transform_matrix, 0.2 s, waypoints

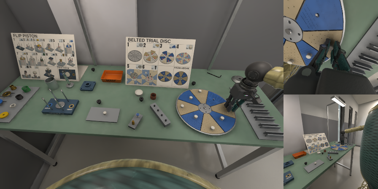R 683 -315 45, -1 0 -100, 29 -96 0, 14. Base. Head 17 47. Camera 127 22 604, 66 20 -73, 29 -96 0
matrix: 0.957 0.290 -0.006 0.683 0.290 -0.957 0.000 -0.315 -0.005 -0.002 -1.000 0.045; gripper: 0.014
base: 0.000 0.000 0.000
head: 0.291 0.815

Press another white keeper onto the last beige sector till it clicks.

matrix: 0.957 0.290 -0.005 0.683 0.290 -0.957 0.001 -0.314 -0.004 -0.002 -1.000 0.040; gripper: 0.000
head: 0.289 0.815
